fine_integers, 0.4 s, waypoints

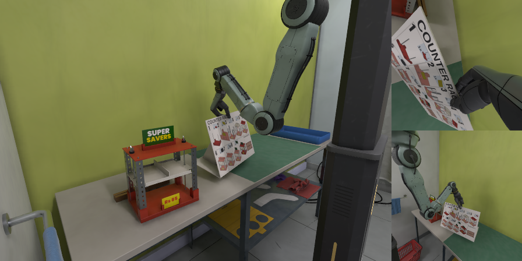R 502 -138 325, -25 -62 -75, 88 17 -44, 0, tips 21 47 149, 31 66 150, 9 62 150, -14 51 68. Base. Camera -204 792 528, 70 -67 -24, -70 -72 -2
50216,-13824,32495,16212,22726,-10349,0,2056,4706,14878,3054,6552,14957,921,6242,14976,-1351,5143,6770,0,0,0

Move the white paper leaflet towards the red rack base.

51133,-9033,30480,16620,22693,-10398,71,2141,6634,14157,2878,5689,14622,721,5430,14570,-1346,5061,6823,9,-1,-4
